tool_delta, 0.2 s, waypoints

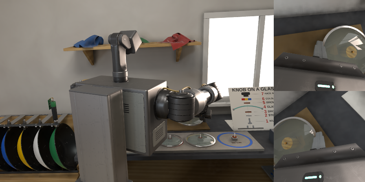R 451 650 1529, 29 77 57, 90 -1 -44, 0. L 254 648 1622, 26 77 58, 91 1 -42, 0. Base. Camera 1497, -1 26 97, 100 5 0

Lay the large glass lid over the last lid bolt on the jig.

R501493498502500500500 L500507498498500500501 B500500500
